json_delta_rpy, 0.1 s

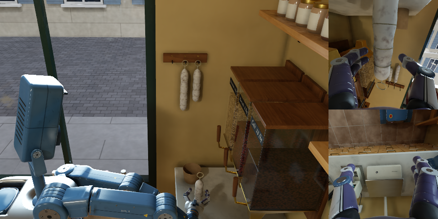R 547 -225 342, 0 0 -100, 0 100 0, 126, tips 0 -75 146, 12 74 147, -12 74 147. L 727 292 144, 28 96 -3, -96 28 0, 68, tips 0 44 146, 12 -41 147, -12 -41 147. Camera 539 -838 1236, 1 88 -47, 100 0 1

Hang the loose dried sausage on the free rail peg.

{"left": {"position": {"x": 0.9, "y": 1.3, "z": -0.9}, "rotation": {"roll": 0.5, "pitch": -0.2, "yaw": 0.1}, "grip": 0.43, "thumb": {"thumb_x": 0.0, "thumb_y": -3.3, "thumb_z": 0.0}, "index": {"index_x": 0.0, "index_y": 1.0, "index_z": 0.0}, "middle": {"middle_x": 0.0, "middle_y": 1.0, "middle_z": 0.0}}}
